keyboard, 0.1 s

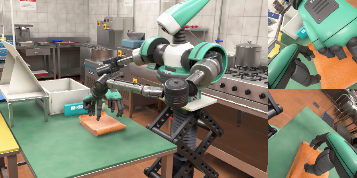R -78 467 1369, -1 100 3, 56 3 -83, 51, tips 15 14 124, 24 80 126, 6 80 125, -10 40 66, -21 39 59. L -175 467 1310, -2 100 2, 55 3 -84, 50, tips 15 -14 124, 24 -80 125, 6 -80 125, -10 -40 66, -22 -39 59. Base. Camera 548, 1 24 97, 100 -3 0

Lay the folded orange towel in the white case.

R> d7 f2 s10 i1 L> d7 f2 s10 i1
